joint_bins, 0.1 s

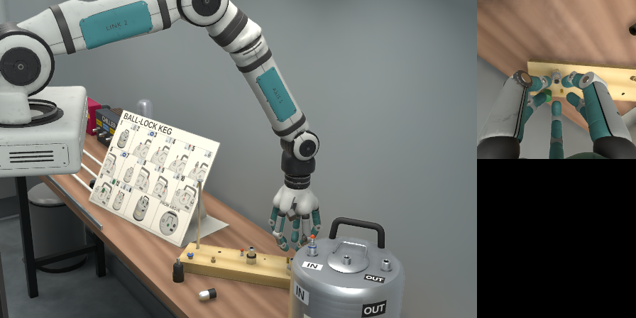R joints -13 68 81 0 31 -92, 628 132 118, -1 0 -100, -26 97 0, 36, tips 0 -26 146, 25 -8 146, 15 21 146, -15 21 147, -25 -8 146. Torso joints 872. Base. Camera 252 -1190 859, 17 92 -36, 99 -17 2

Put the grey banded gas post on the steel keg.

128 134 123 128 127 128 59 128 128 128 128 128 128 128 128 128 128 128 128 128 128 128 128 128 128 128
